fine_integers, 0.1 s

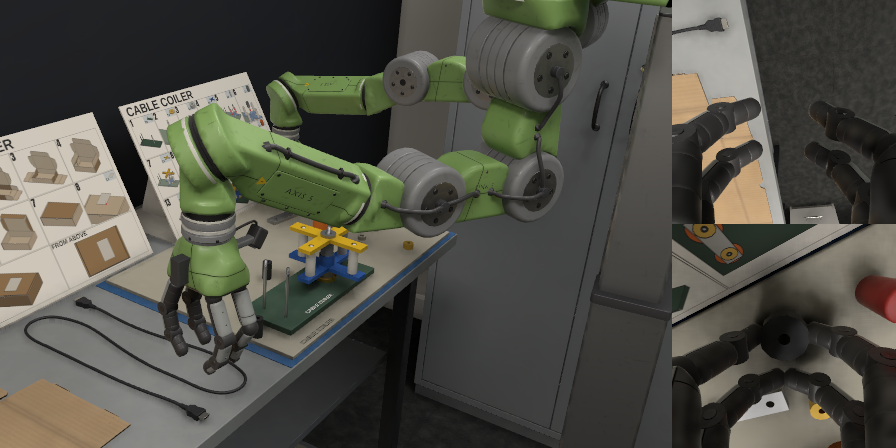R 654 -272 24, 0 0 -100, -53 -85 0, 28, tips 18 -21 147, 18 23 146, -18 6 142, -18 -6 142. L 336 565 203, 1 0 -100, -96 28 -1, 35, tips 18 25 147, 18 -25 147, -18 -25 147, -18 25 147. Base. Camera -95 1259 737, 34 -85 -41, -91 -40 7
65423,-27208,2409,30139,-8731,33,2764,1822,-2114,14660,1842,2250,14644,-1842,619,14156,-1842,-636,14180,33606,56500,20260,-18752,25135,-74,3475,1816,2549,14665,1842,-2526,14672,-1842,-2483,14663,-1842,2486,14654,0,0,0

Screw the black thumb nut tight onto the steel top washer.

65392,-27214,3018,30141,-8731,33,1299,1822,-645,14152,1842,106,13914,-1842,236,13960,-1842,-191,14000,33623,56501,20253,-18752,25136,-74,3518,1814,2529,14663,1842,-2545,14652,-1842,-2417,14655,-1842,2439,14667,-8,-2,1
